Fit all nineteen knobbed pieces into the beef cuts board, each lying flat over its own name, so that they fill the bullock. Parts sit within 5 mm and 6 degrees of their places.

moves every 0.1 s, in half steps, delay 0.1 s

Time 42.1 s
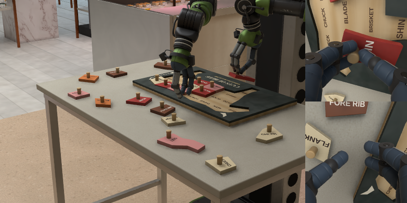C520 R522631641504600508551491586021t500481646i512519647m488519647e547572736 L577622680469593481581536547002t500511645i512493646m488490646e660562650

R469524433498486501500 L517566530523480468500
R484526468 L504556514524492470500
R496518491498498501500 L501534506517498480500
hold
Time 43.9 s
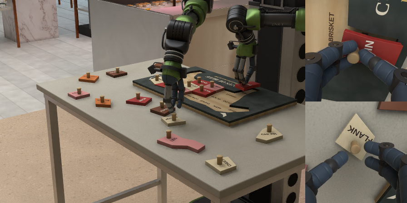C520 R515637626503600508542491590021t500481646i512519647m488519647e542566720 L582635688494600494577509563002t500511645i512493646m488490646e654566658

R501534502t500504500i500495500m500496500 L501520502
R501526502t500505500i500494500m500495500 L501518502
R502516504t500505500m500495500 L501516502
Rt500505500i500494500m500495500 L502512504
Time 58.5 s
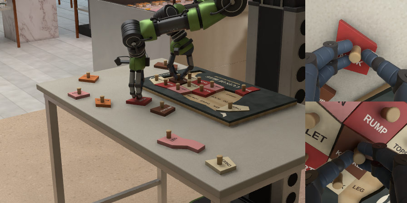C520 R524639717492600502403492522002t500490645i512511647m488508646e574570778 L485644680498600491524509597010t500515645i512487647m488487647e564559668

R502508499t500503499 L502500499t500496500i500505500m500505500
Lt500501500i500506500m500501500
Ri500495498 Lt500498499i500502499m500502499
R502500499 Lt500495498i500503498m500504498
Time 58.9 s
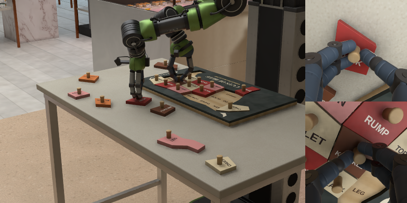C520 R524641717492600502403492522003t500490645i512511647m488509646e574570778 L485644680498600491524509597005t500513646i512492647m488490647e563559668

Lt500493498
Lt500495499i500502499
Li500503499
hold
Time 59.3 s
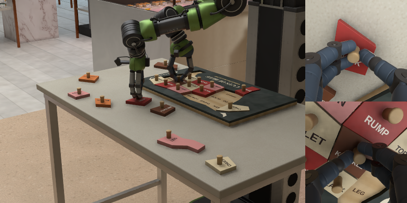C520 R524641717492600501403492522003t500490645i512510646m488509646e574570778 L485644680498600491524509597003t500511645i512491647m488491647e563559668

L504496500
hold
hold
Rt500504498
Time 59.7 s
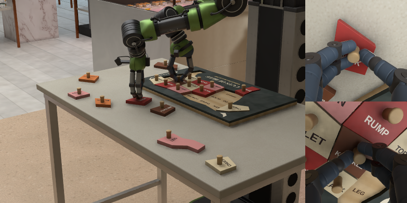C520 R524641717492600501403492522003t500490645i512510646m488509646e574570778 L485644680498600491524509597003t500511645i512491647m488491647e564559668

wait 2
Rt500502500i500498499m500499500 L502484499502500499500
R502500499501500502500t500500501i500500501m500500501 L502468499
Rt500498500i500502500m500502500 L502444499
Rt500497500i500503500m500503500 L504430498
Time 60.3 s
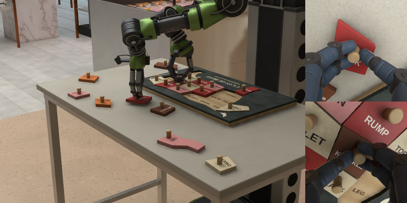C520 R524641717492600502403492522003t500489645i512511647m488509647e574570778 L485641680498600492524509597003t500511645i512492647m488491647e564559668

R502498499t500496499i500504499m500505499 L507426497
R502490499499500503500t500493500i500507500m500509500 L511434495500496500500
R504470498501500508500 L521458493500492500500t500496498i500504498m500504498
R504452500504500514500i500504500 L530480489500486500500t500495498m500505498
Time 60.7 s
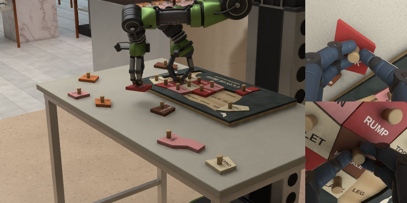C520 R524640717491600502403491522012t500485645i512515646m488513646e574570779 L485630680498600492524508597003t500511645i512492647m488491647e568562668

R497450503505494522500m500502500 L545494483500478500500
R486460508506482528500t500499500 L558498477500470500500i500504498
R455476517503458533500 L574498470500460500500
R426490525501434532500 L587500465500454500500t500496498i500503499
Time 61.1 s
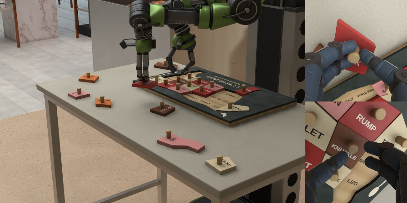C520 R522633718480598503404479518020t500481645i512519646m488518646e575569783 L492627677499600492512508599003t500511645i512492646m488491646e577566667

R402498535498414527500 L598500460500448500500t500497499m500503499
R389500541497402519500 L606500457499446498500
R384500543498398512500 L607500456499442498500m500504499
R382500544499398509500 L609500455499442498500t500496498
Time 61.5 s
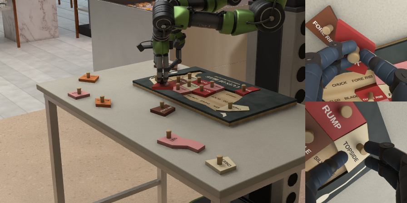C520 R506631723465593488411463474021t500480645i512519646m488518646e578569779 L508627670501600492482508598003t500511645i512492646m488491647e597573666

R380500545500398504500 L607500456500442500500t500495497i500504498m500505498
R374500547504394500500 L607500456500442500500
R368498548512390497500 L606500457500444500500t500495498
R364498547522386495500 L600500459499448498500
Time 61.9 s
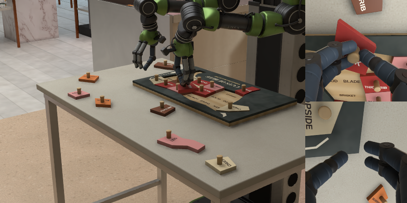C520 R485631730476592467444460427021t500480645i512519646m488518646e569573765 L527627662504600493448508585002t500511644i512492646m488491646e618575669

R363498546531386496500 L590500466499454498500
R362498544535384500500 L575500472497460499500
R361496542535384505500 L560500477497468499500i500503499
R361496542533384510500 L545500483498478501500
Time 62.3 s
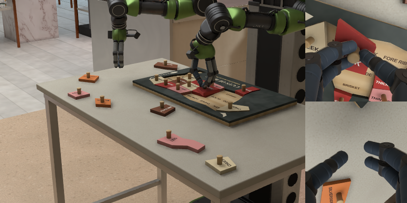C520 R461632738501596473505473404021t500480645i512519646m488518646e546575757 L544627655507600495425508566002t500511645i512492646m488491646e635573675

R369500541525390513500 L530510489500486500500
R384510539514400512500 L519530494500492500500
R409520530506422508500 L512544497
R441526521502450506500 L506542499
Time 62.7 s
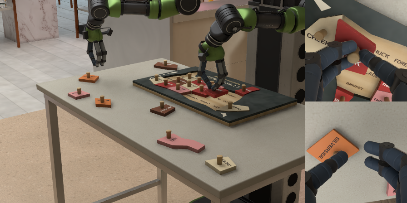C520 R438632745508599492566489426021t500480645i512519646m488518646e531572754 L550629653507600496418508557002t500511645i512492646m488491646e640571678

R472524510502474504500 L503530501
R491514504
L502504499
R502500499498500501500
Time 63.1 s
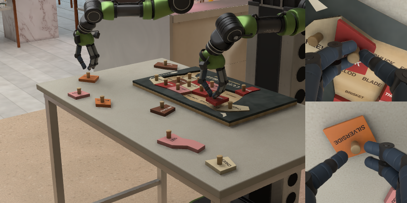C520 R430636748508600495582491443021t500480645i512519646m488518646e526571754 L550635653507600496418509557002t500511645i512492646m488491646e640571678

L502500499500498500500
hold
hold
hold
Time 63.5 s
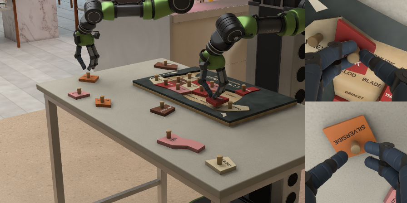C520 R430637748507600494582491443021t500480645i512519646m488518646e526571754 L550635653507600496418509556002t500511645i512492646m488491646e640571678

R502512499 L503504503502500499500
R502526499 L503510503504500498500
R502534499 L503516503
R500534500t500504500i500496500m500496500 L501518502
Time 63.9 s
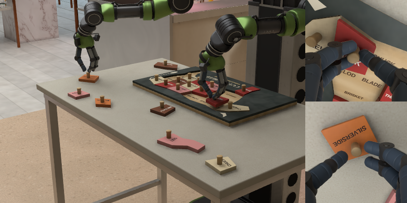C520 R430639748508600494582491443021t500480645i512519646m488518646e525571754 L550637653508600497418508556002t500511645i512492646m488491646e640571678

R500524500503500501500t500505500 L502516499
R503514501i500496500m500496500 L501514497i500504498
Rt500505500i500496500m500496500 L502510495
Rt500505500i500496500m500496500 L502508495
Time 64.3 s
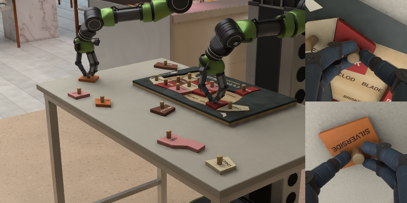C520 R430644748507600495582491443013t500485645i512515646m488515646e525571754 L550640653508600497418508556002t500511645i512492646m488491646e639571678

R502496499t500505500i500496500m500496500 Lt500498499i500500499m500501499
R500490500t500505500i500495500m500495500 L501502497t500504501i500494501m500495500
R500468500t500499500i500495500m500501500 Lt500508501i500490501m500491500
R503444501t500502499i500499499m500499499 L502500499499500498500t500509501i500490501m500491500
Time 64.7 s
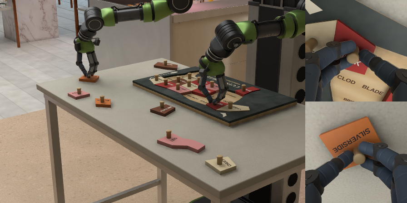C520 R430643748507600495582491443005t500489646i512511647m488511647e525571754 L550641652508600497418508556006t500512645i512490646m488489646e638572678

R514426498498502501500t500505497i500498498m500497498 L503498501i500492500m500492500
R531422496500506500500i500499499 L503492501t500503500i500497500m500497500
R571436489500518500500t500506498i500498499 L503470501
R612456482500528500500i500497499m500496499 L503452501498502501500
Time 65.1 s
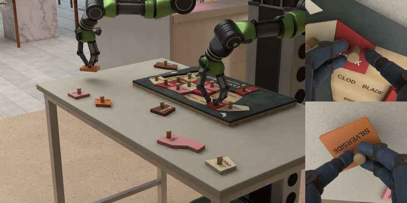C520 R433631747506600495580492441004t500490645i512511646m488511646e528572754 L550640652509600497418509556022t500520646i512481646m488481646e638572678

R653478476499538498500i500496499 L494448502499508503500
R674490474499544498500t500505498i500495498m500495498 L482458503499518503500
R684498471499546498500 L452474505499540503500
R686500472499548498500 L420488506498564501500
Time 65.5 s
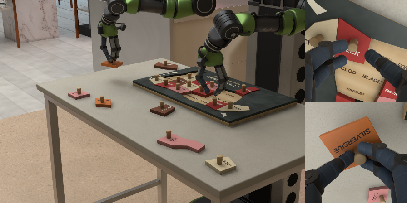C520 R459627743505600493565492424003t500491645i512510646m488511646e547575757 L548632653508600496422509562022t500520645i512481646m488481646e638572677

R685502471499548498500i500497499 L393496509498586501500
R684502471499548498500 L377498512498598501500
R680504473499546498500 L370498512501604502500
R668508476499542498500 L373500513500604500500
